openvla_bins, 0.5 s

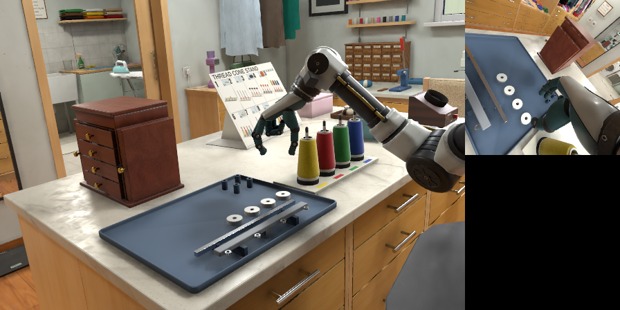R 106 -14 988, 4 97 24, -96 -3 27, 52, tips 15 13 125, 24 80 125, 7 81 125, -10 40 66, -22 39 59. Base. Camera 416, -7 -95 -29

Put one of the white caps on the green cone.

112 184 124 135 118 122 140 128 128 128 128 128 128 128 128 128 128 128 128 128 128 128 128 128 128
